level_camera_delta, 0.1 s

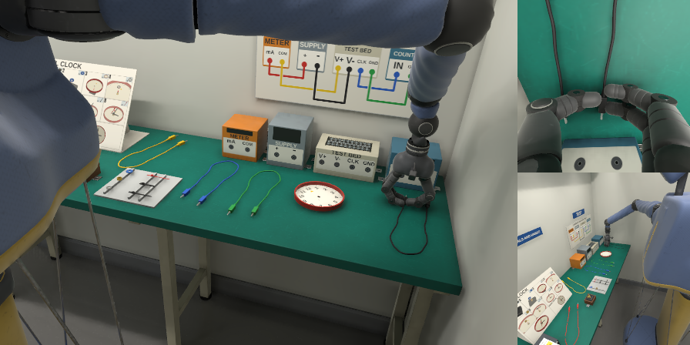R 462 659 1055, 2 100 4, -92 0 40, 4, tips 0 -15 157, 15 10 158, -15 13 159. Base. Camera 660, 2 47 88, 100 -4 0

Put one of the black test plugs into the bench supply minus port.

R500501499500500500496t500518488i500485492m500484492 B500500500
